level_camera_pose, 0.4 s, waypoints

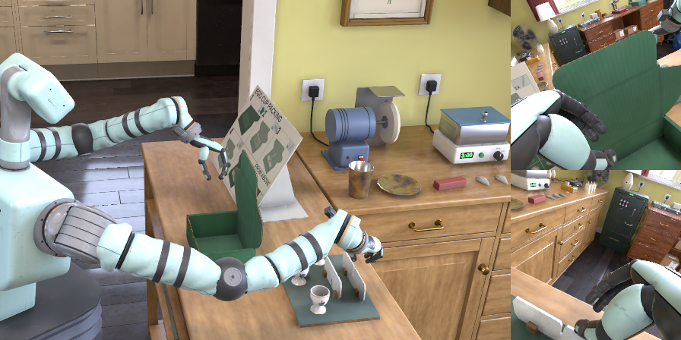R 310 999 1491, -10 88 46, 98 0 21, 20, tips 12 23 104, 18 56 105, 4 55 105. L -62 893 1688, 13 90 -42, -97 2 -25, 20, tips 12 -23 104, 18 -55 105, 4 -56 105. Base. Camera 1106, 2 46 89, 100 -5 0
R578750623490588546598500521020t500500500i500500500m500500500 L484723672513590458403502475020t500500500i500500500m500500500 B500500500

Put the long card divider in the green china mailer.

R578753623493595530598500522020i500500499
